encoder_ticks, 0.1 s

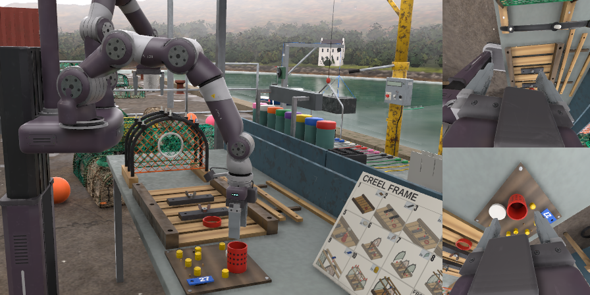R joints 21 51 31 70 0 28 2, 473 -343 128, 0 0 -100, -39 -92 0, 74. L joints 52 0 8 126 0 47 36, 232 405 419, 0 0 -100, 100 -4 0, 94. Torso joints 828. Base. Camera 259 -1454 591, 14 97 -21, 99 -14 2
2282,2632,2404,2845,2050,2362,2074,74,2637,2044,2136,3480,2048,2578,2455,94,828,0,0,2048

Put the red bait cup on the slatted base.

2282,2642,2403,2838,2050,2360,2073,74,2637,2044,2136,3480,2048,2578,2456,94,828,0,0,2048
